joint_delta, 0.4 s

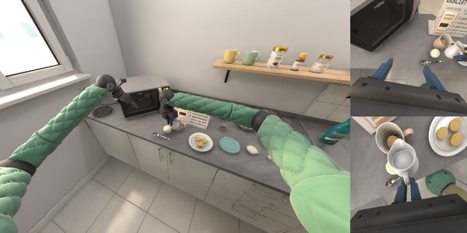R joints 73 25 -79 103 -110 99 114, 744 22 1062, 7 -6 -100, -64 -77 0, 11. L joints 48 47 -35 112 -116 88 10, 809 273 1176, 41 -29 -86, -57 -82 0, 80. Torso joints 821. Base. Head -1 38. Camera 153 1 1592, 78 -2 -62, -2 -100 0

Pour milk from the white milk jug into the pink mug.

R482511539468573482456490 B500500500 E501499
